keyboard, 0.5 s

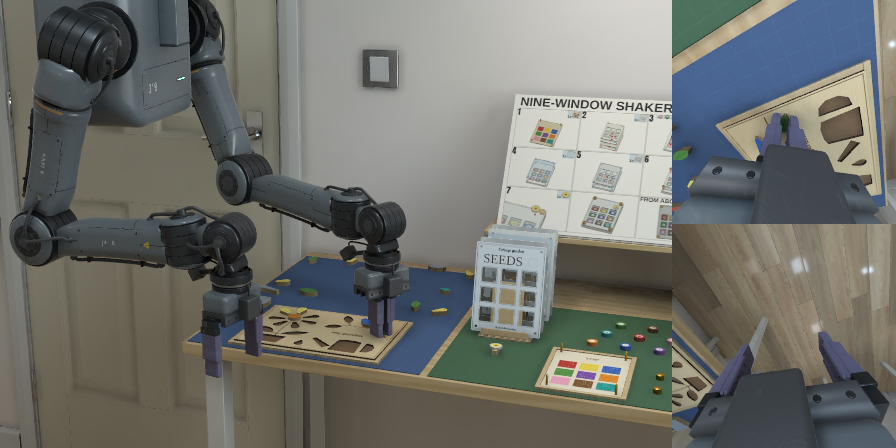R -172 655 1580, 0 100 0, -55 0 -84, 94. L 82 698 1821, 0 100 0, -83 0 -56, 12. Base. Camera 720, 0 26 97, 100 0 0

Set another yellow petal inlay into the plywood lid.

L> r8 z15
